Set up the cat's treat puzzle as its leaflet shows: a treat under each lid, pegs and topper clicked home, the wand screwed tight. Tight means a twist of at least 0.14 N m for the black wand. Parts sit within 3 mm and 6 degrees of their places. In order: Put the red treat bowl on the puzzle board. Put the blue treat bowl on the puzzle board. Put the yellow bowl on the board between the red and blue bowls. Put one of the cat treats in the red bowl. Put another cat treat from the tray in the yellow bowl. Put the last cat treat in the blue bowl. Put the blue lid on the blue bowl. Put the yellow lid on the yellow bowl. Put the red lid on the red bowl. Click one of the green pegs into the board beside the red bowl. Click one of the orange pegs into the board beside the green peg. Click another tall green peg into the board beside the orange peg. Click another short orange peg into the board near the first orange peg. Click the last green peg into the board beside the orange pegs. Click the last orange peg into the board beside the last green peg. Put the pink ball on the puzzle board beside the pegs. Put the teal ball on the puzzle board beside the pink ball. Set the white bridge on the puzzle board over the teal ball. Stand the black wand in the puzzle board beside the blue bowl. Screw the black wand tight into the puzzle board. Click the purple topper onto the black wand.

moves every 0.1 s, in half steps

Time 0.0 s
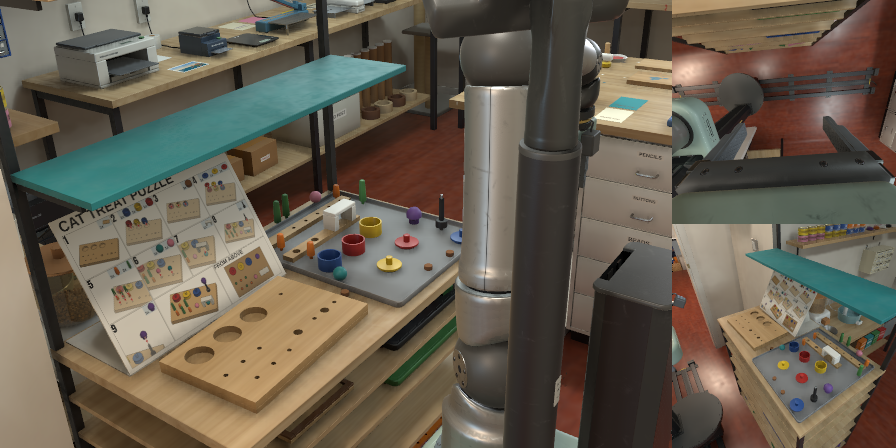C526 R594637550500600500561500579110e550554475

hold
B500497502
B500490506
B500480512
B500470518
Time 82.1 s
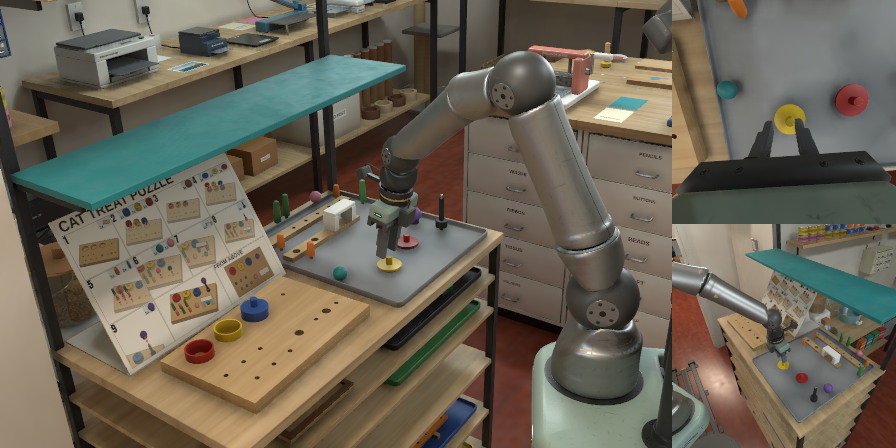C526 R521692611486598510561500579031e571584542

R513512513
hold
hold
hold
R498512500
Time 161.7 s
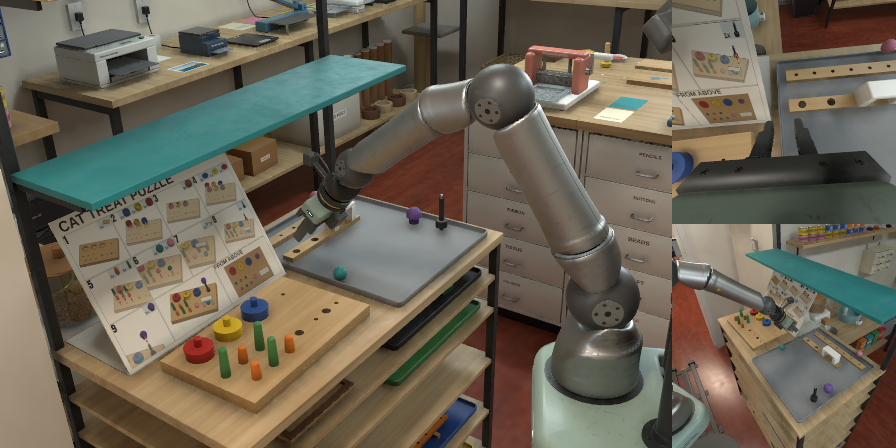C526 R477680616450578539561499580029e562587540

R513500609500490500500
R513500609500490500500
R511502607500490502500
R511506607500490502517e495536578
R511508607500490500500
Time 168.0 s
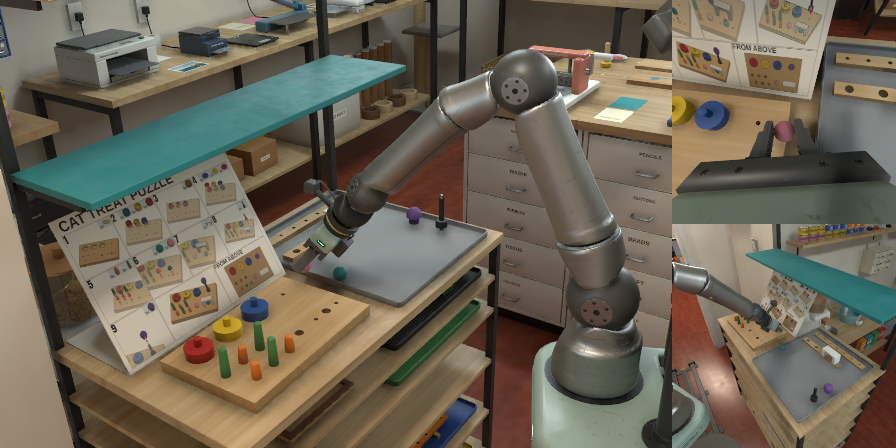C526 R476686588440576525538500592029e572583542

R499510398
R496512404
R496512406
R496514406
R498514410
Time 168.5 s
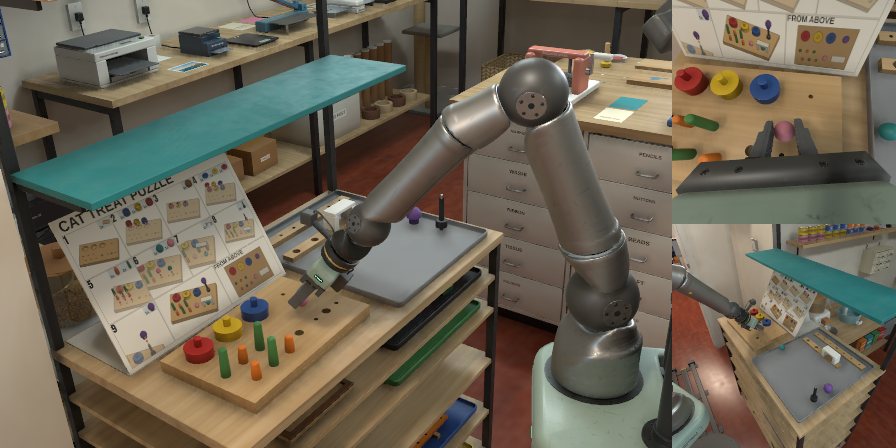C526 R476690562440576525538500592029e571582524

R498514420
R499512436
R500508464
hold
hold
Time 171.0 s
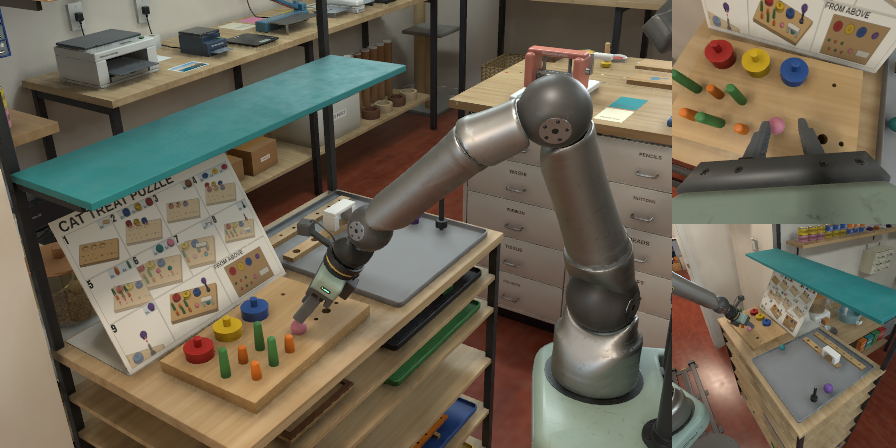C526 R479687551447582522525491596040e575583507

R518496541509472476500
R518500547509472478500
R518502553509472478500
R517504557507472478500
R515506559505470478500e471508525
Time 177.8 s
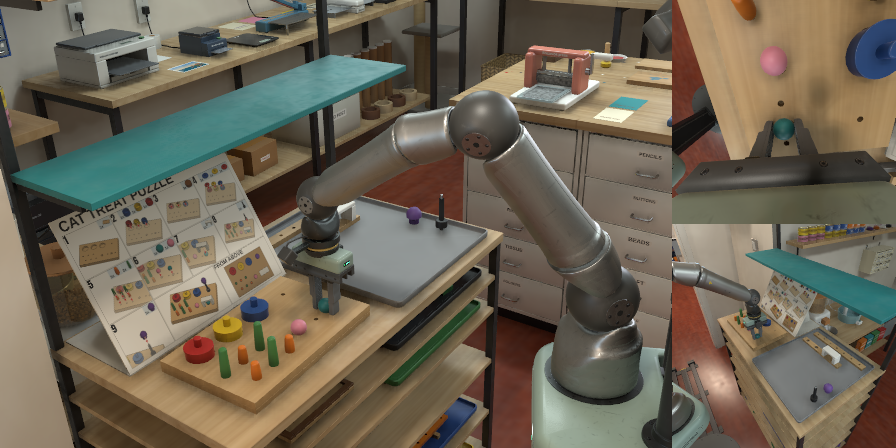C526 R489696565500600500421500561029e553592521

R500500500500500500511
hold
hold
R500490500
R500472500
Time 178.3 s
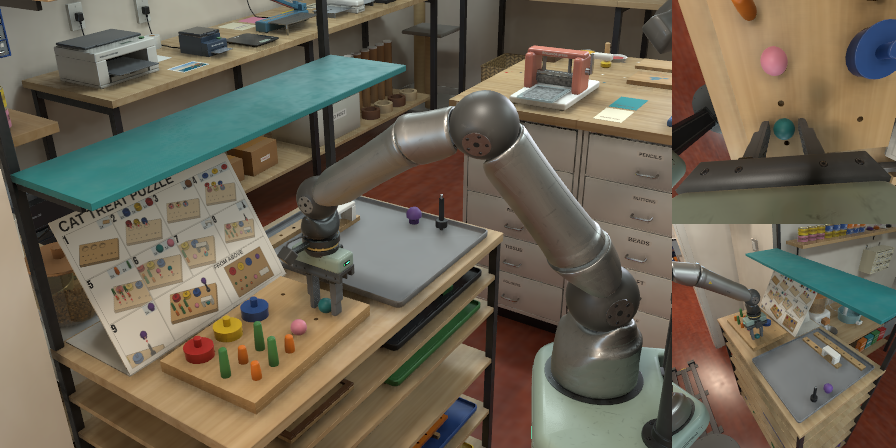C526 R489696565500600500421500561040e554591521

R500462508502506502500
R503468522504518506500
R504476536504528508500
R506482550506532508500
R505486560506534510500
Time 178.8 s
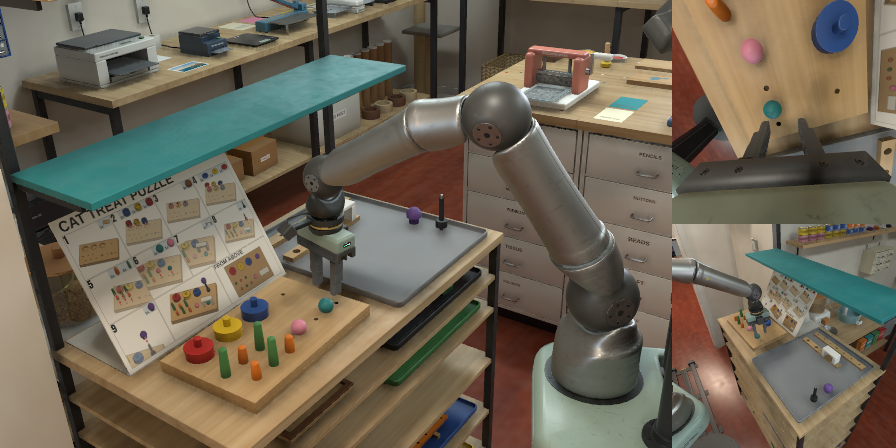C526 R490688572495600504433494574040e558589522

R507490568505536512500e498502508
R509492576503536512500e491506512
R508494582503534512500
R510494591503534512500
R510496593503534514500
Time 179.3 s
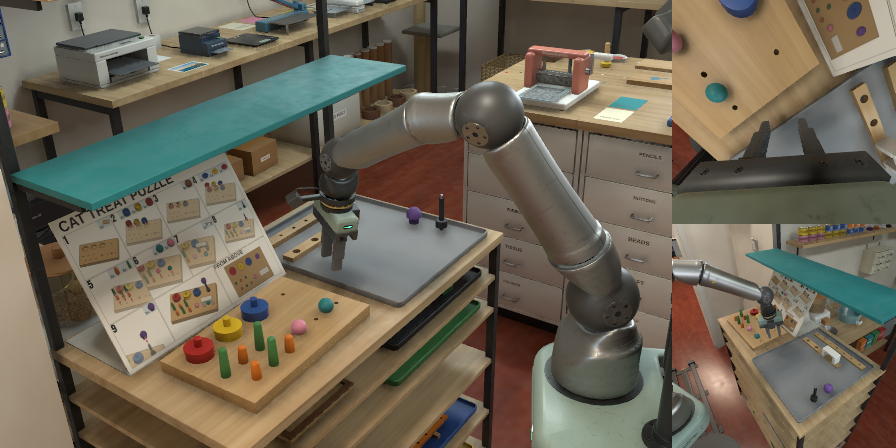C526 R492685594486598511463485592040e556590527

R510498595501534514500
R510498597501534514500
R510498599501534514500e476518537
R512498597501534516500e476520539
R510498595499532516540
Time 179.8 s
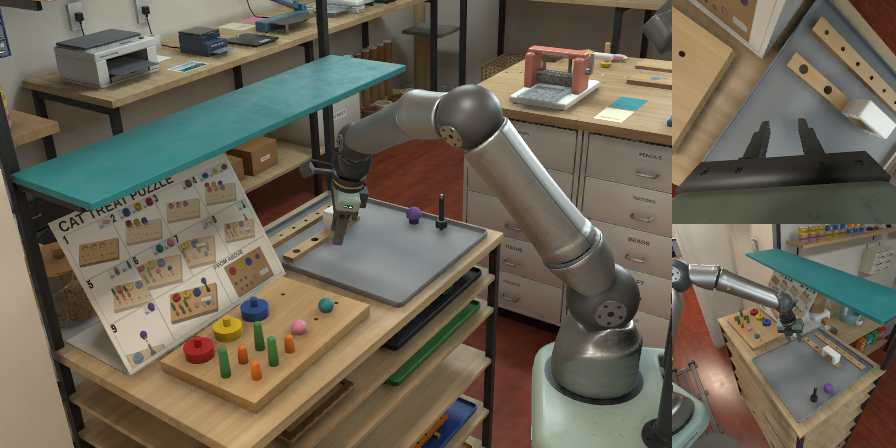C526 R495685621477596517497481598040e550594538

R510498593499532516540
R510500589499534518540
R508500584499534518518
R508500580497532518500
R507500570497532518500e492520540
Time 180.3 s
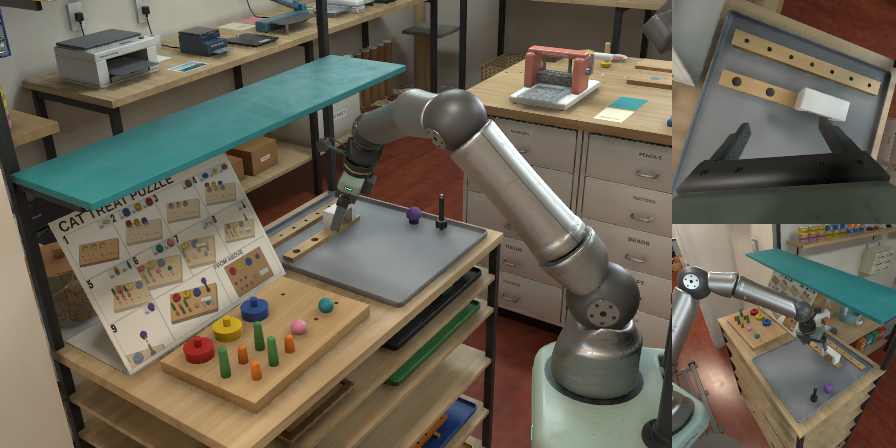C526 R497685645469592524531486594098e547600552

R505498562497532520500e492518534
R504500554495530520500e497516530
R504500546495528520500
R502500534495526518500
R501498522497520512500
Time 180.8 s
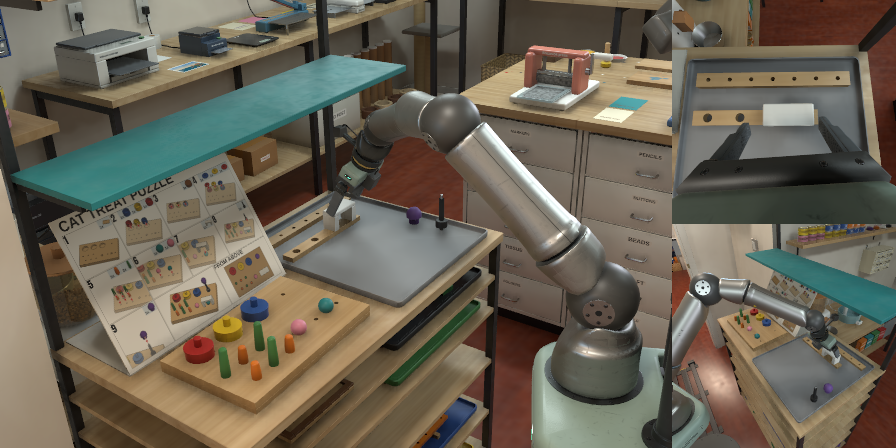C526 R499685659460587530557498582098e546604559

R502500510500510506500
R500500502500502502500
hold
hold
R492518506
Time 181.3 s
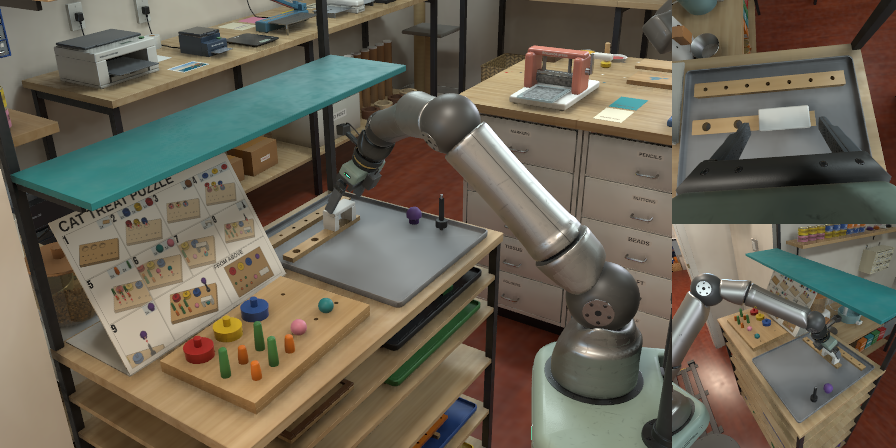C526 R499685660460586531561500579098e546604560

R483536513
R483538513
R488526509
R492516506
R494510504
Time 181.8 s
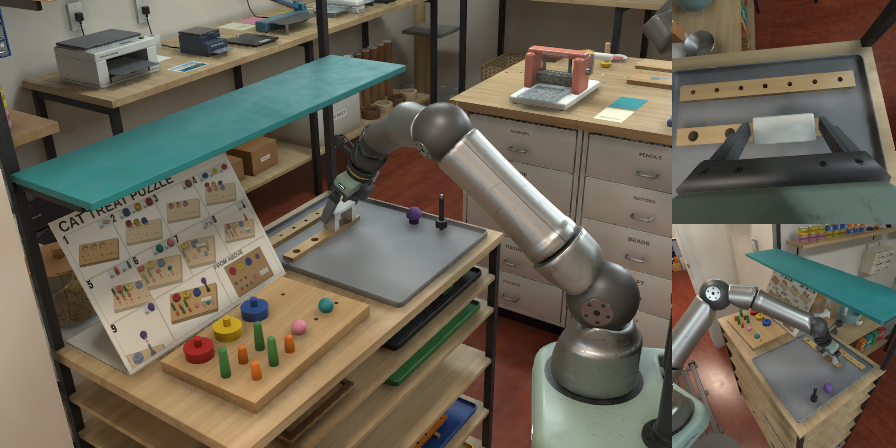C526 R495692663460586531561500579098e543609564

hold
R500502500
R500500500500500500460
R500500500500500500460
R500500500500500500460
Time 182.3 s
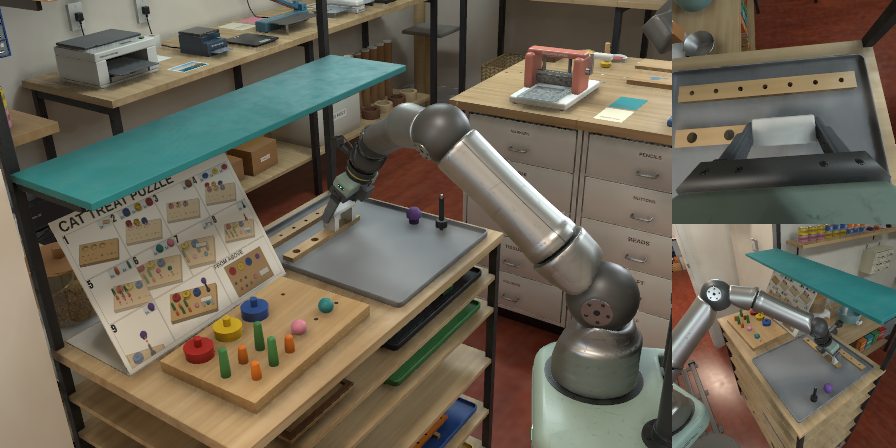C526 R495693663460586531561500579081e543610564

R500500500500500500490
R500500500500500500490
R500492500500500500490
R500480498
R500468498
R500464496
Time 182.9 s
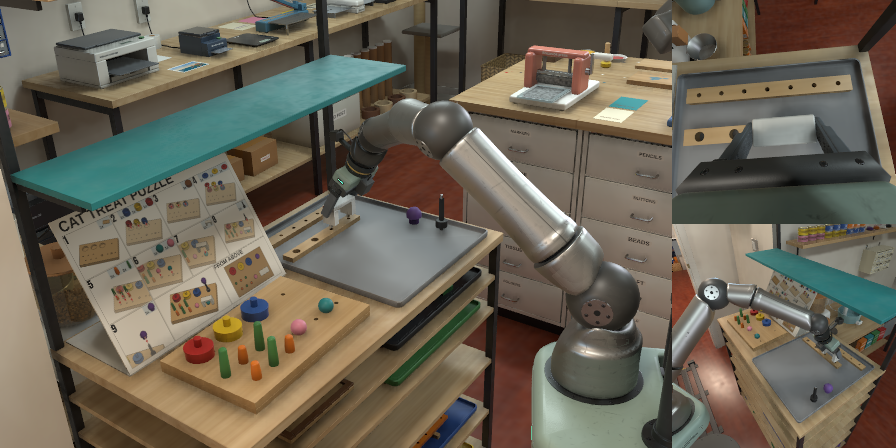C526 R495688663460586531561500579082e544608563

R497466476
R494470448e506470452
R491474424e511462436
R490478409500498500500e517458429
R488480399e523458425
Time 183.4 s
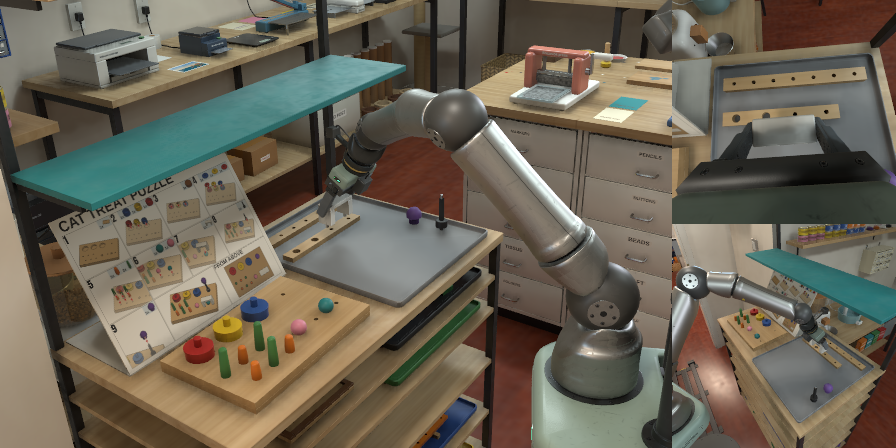C526 R493681647459586531560500580082e547599550

R487482395e527460425
R487486393e529464425
R487488391498498498500e533468429
R487492391e535474431
R487494393e535478433
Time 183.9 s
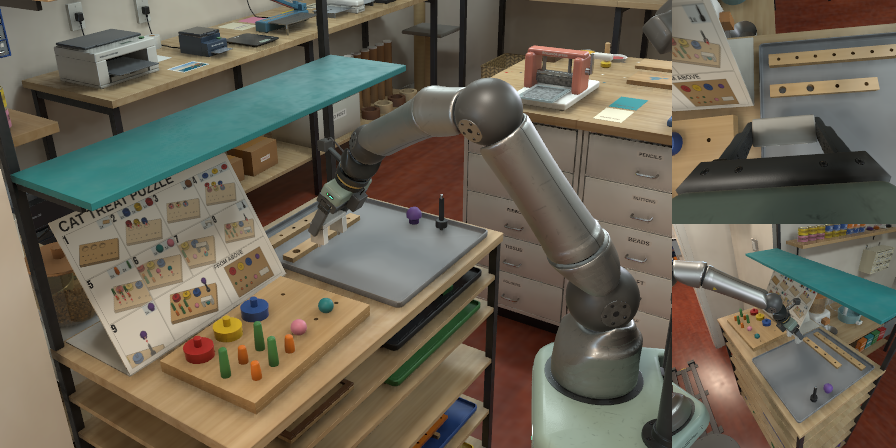C526 R489677615459586530559500580082e556590529

R485494393498498500500e535480437
R485496393e535484439
R487502391e533490439
R489506391e531494439
R493510396500498498500e527496441
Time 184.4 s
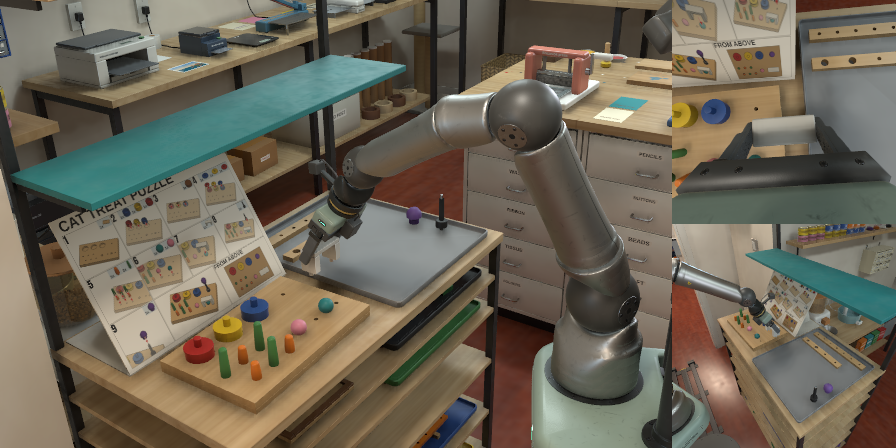C526 R486677585459586529559501581082e566586512

R494516404e524500447
R500524416498498500500e520502457
R505528432
R512534454500498500500
R517534475
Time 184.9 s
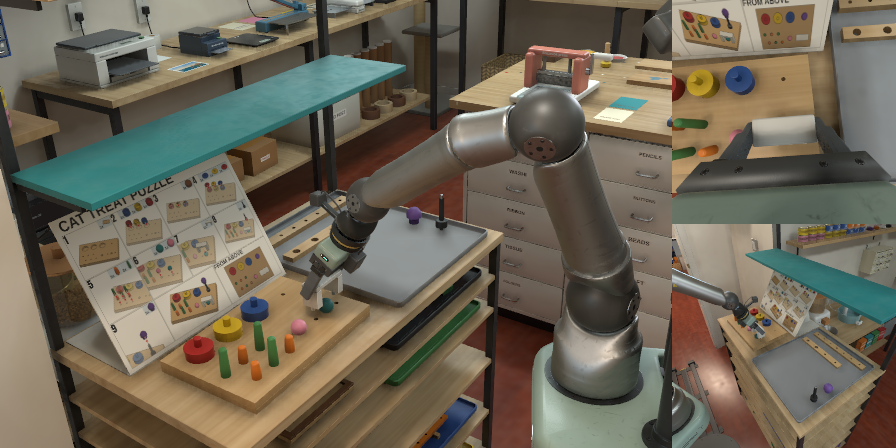C526 R487685567459586529557500582082e571586502

R512522491500500498500
hold
hold
hold
R498502500
R496504500502498500500
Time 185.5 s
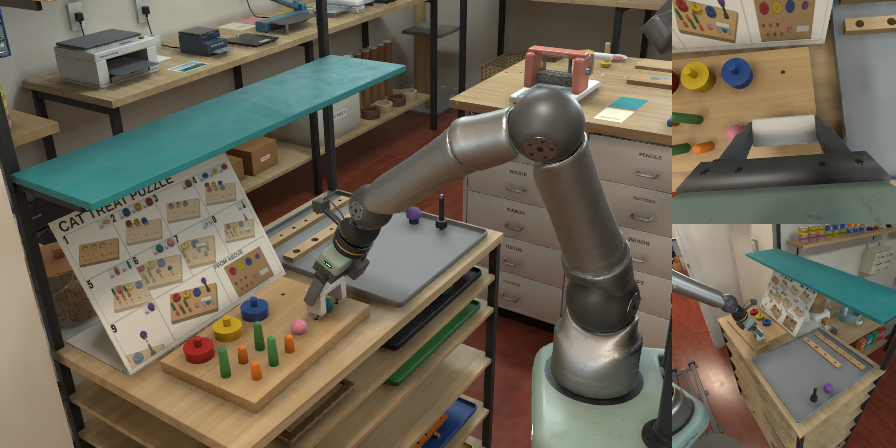C526 R488687566459587529557500582082e571586501

R498506500
R500508500
R500510500
R500510500
R500510500
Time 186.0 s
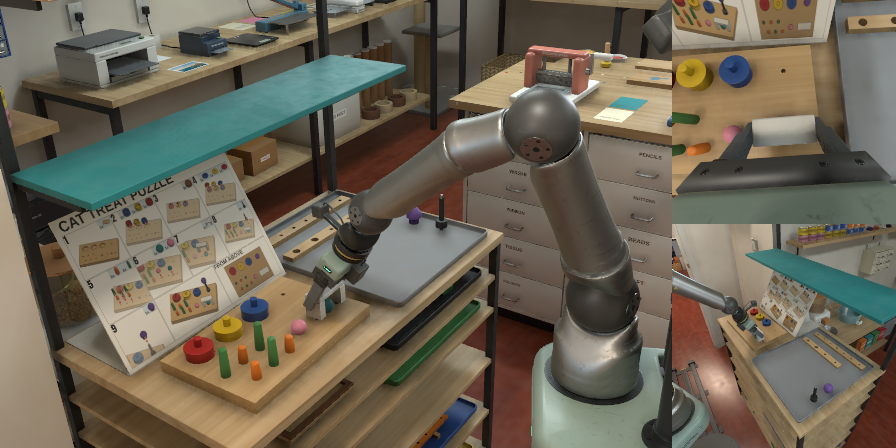C526 R488689566459586529557499582082e569586502

R500508500
R500506500
R500504500
hold
hold
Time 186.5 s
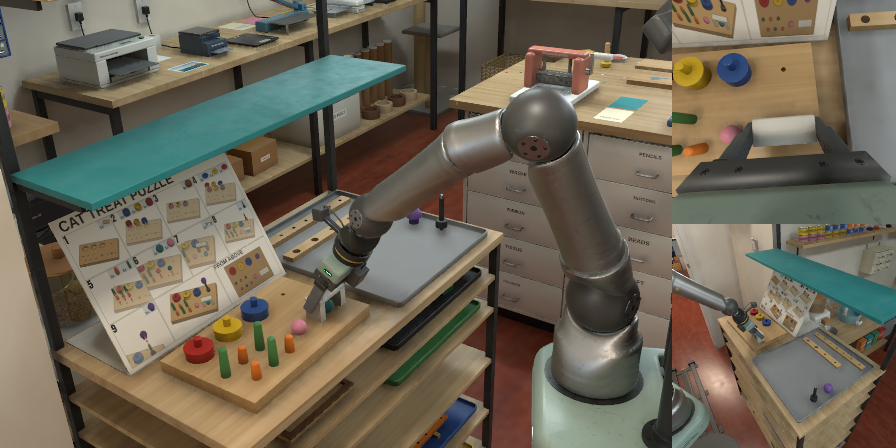C526 R488690566459586529557500582082e569586503

R500502500500500500514
R500502500500500500511
hold
hold
R502490498
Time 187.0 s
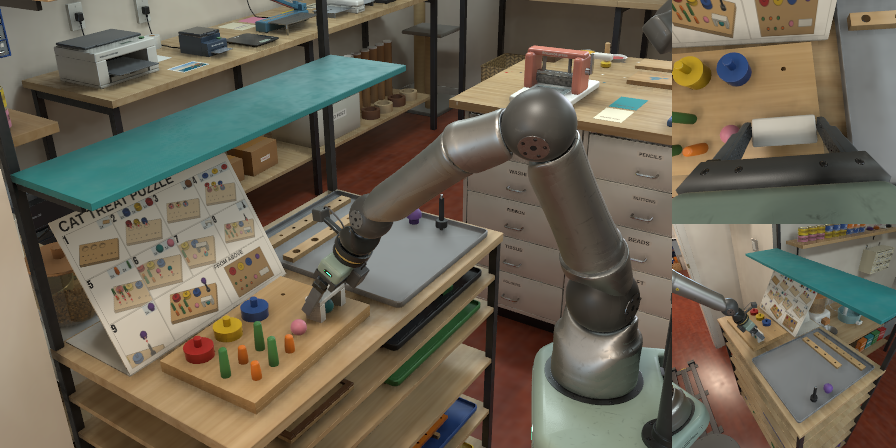C526 R488691566459586529557500582093e569586503

R506474496
R508460496500498498500
R510456500500496496500
R517458515502488492500
R532466537505478486500
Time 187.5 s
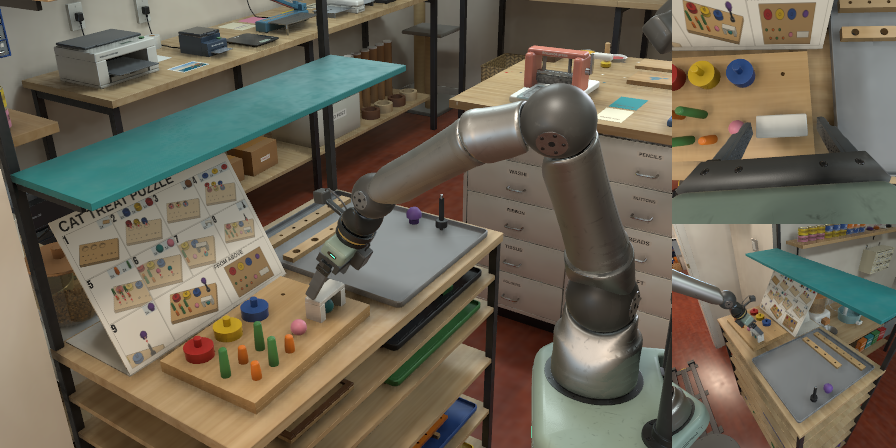C526 R491681566460587528553497585093e576584502

R545474560505472480500e520482549
R553480574503470478500e515484557
R558484581503468480500e515486563
R562488585503468480500e511488561
R564492587503468480500e500494554
